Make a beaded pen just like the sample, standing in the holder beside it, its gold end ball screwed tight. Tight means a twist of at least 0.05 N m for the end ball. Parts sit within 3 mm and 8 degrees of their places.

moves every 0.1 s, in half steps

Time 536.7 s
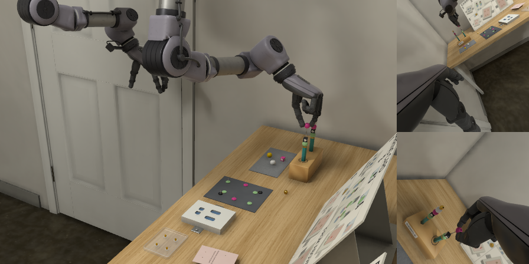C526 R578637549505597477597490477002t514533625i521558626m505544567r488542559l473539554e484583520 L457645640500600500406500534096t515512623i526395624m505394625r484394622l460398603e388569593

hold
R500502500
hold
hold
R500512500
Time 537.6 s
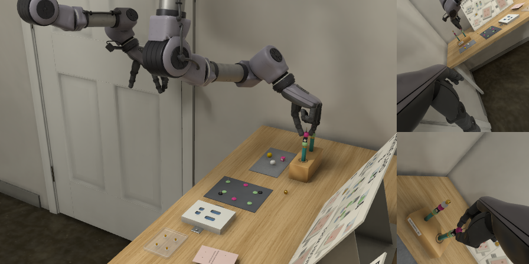C526 R578644549505597478597490477003t514533625i521558626m505544567r488541560l473539554e484583521 L457645640500600500406500534096t515512623i526395624m505394625r484394622l460398603e388569593

Rt500499500i500501500r500500499
Rr500500499
Rt500499500i500501500
Rt500499500i500501500
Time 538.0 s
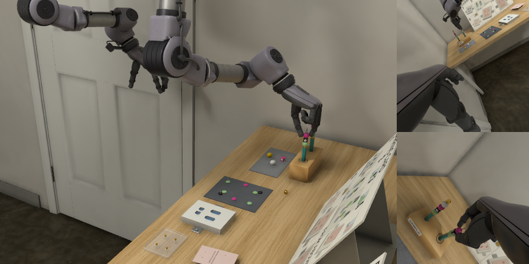C526 R578644549505598478597490477005t514532625i522559626m505544567r488541559l473539554e484583521 L457645640500600500406500534096t515512623i526395624m505394625r484394622l460398603e388569593

Rt500497500i500503500
Rt501494500i501506500m500500502r500499502l500499502
Rt501496500m500500504r500499504l500499503
Rm500500505r500499505l500499504
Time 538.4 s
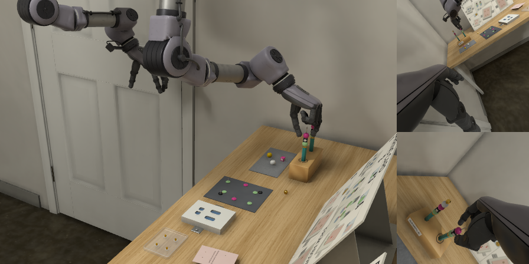C526 R578644549505598478597490477012t515527625i522564626m505544569r489541561l473538556e484583521 L457645640500600500406500534096t515512623i526395624m505394625r484394622l460398603e388569593

R500484500t500500499i500501499m500500504r500500504
R500456500m500500503r500500503l500499502
R487460510503500500500
R466504525510498503500
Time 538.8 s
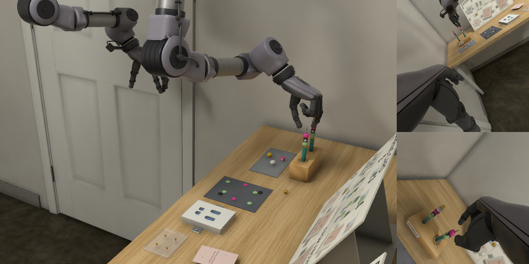C526 R576638550505598480597491477012t515527624i522565625m505544574r489540566l473537559e483582519 L457645640500600500406500534096t515512623i526395624m505394625r484394622l460398603e388569593

R445554540515498504500
R439578545518500504500
R439586542519500506500
R443590540519500506500
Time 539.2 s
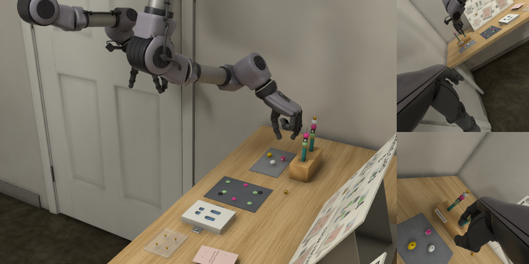C526 R564654559501600492597497477012t515527624i522565625m505544574r489540566l473537559e474583527 L457645640500600500406500534096t515512623i526395624m505394625r484394622l460398603e388569593

R451584531518498504500
R471566519514498502500
R489544506508500501500
R500520500
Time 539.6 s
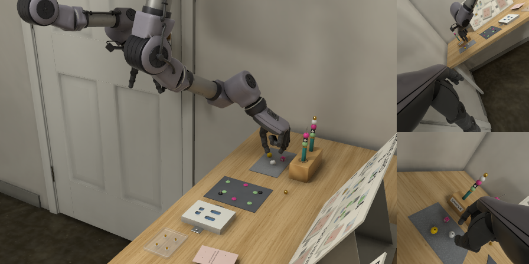C526 R559665563500600500597500477012t515527624i522565625m505544574r489540566l473537559e472583530 L457645640500600500406500534096t515512623i526395624m505394625r484394622l460398603e388569593

hold
hold
R500498500
hold
hold
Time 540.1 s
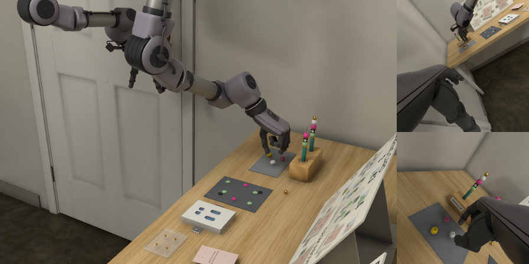C526 R559666563500600500597500477012t515527624i522565625m505544574r489540566l473537559e472583530 L457645640500600500406500534096t515512623i526395624m505394625r484394622l460398603e388569593

hold
R500516500
R500530500
R501534502
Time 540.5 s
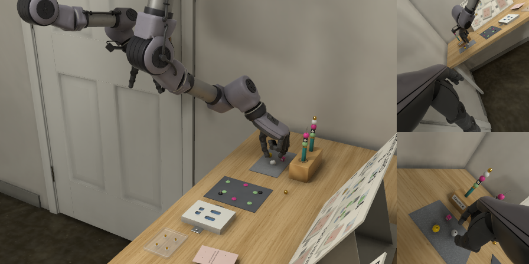C526 R559670563500600500597500477012t515527624i522565625m505544574r489540566l473537559e473584531 L457645640500600500406500534096t515512623i526395624m505394625r484394622l460398603e388569593

R501528502
R500524500
R499518498
R500510500
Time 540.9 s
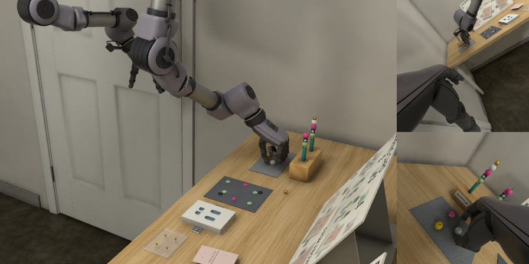C526 R559674563500600500597500477012t515527624i522565625m505544574r489540566l473537559e476584532 L457645640500600500406500534096t515512623i526395624m505394625r484394622l460398603e388569593

hold
R500502500
Rt500501500
Rt501504500i500496500
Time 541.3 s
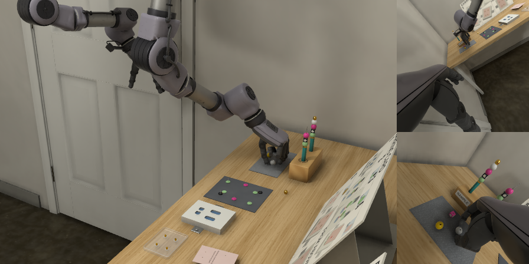C526 R559675563500600500597500477012t515527624i522565625m505544574r489540566l473537559e476585532 L457645640500600500406500534096t515512623i526395624m505394625r484394622l460398603e388569593

hold
Rt500504500
Rt500503500i500496500
Rt500503500i500496500
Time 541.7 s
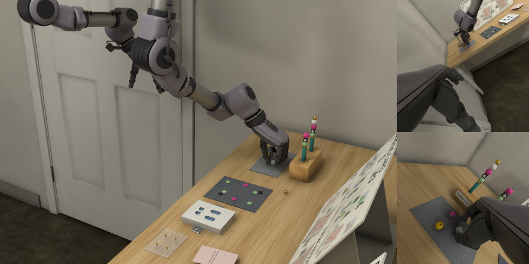C526 R559675563500600500597500477005t515532624i522561625m505544574r489540566l473537559e476585532 L457645640500600500406500534096t515512623i526395624m505394625r484394622l460398603e388569593

Rt500503500i500496500
Rt500499500i500501500
Rt501503499i500496499m500500499
Rt501506498i500494498m500500497r500500497l500500498
